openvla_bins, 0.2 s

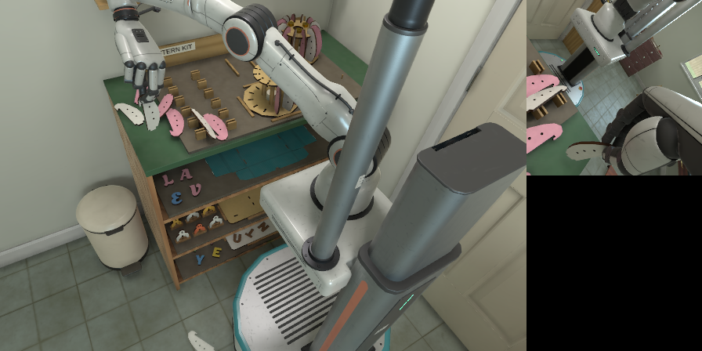R -337 -231 1046, -26 76 59, 68 58 -45, 1, tips 22 55 176, 34 77 178, 9 77 178, -14 60 80, -31 59 72. Base. Camera 1699, 7 -65 -75

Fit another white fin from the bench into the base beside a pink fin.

128 128 128 128 128 128 0 128 128 128 128 128 128 128 128 128 128 128 128 128 128 128 128 128 128
